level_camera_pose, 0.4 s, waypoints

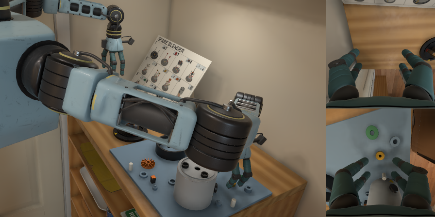R 245 525 679, -1 100 0, 35 0 -94, 50, tips 19 -33 131, 19 33 131, -19 33 131, -19 -33 131. L -169 416 1191, 0 100 0, 52 0 -85, 91, tips 18 53 131, 19 -54 131, -19 -53 131, -19 53 131. Base. Camera 577, 5 44 90, 99 -10 0
R561631420499600500535500406050t500500500i500500500m500500500r500500500 L458604548500600500552500415091t500500500i500500500m500500500r500500500 B500500500

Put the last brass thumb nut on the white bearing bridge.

R561632419500600500535500406051t500499500i500501500 L458604548500600499552499415091
